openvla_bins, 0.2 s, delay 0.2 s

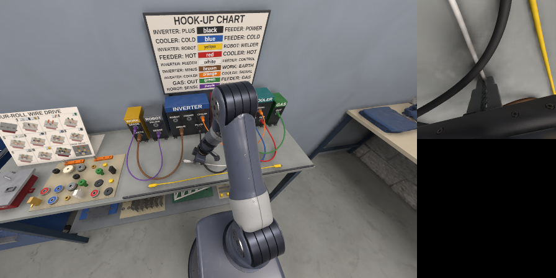R -80 133 820, -42 58 70, -12 73 -67, 5. Base. Head -8 48. Camera 718, 0 -67 -74

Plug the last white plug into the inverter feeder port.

128 129 128 128 128 128 72 128 128 128 128 128
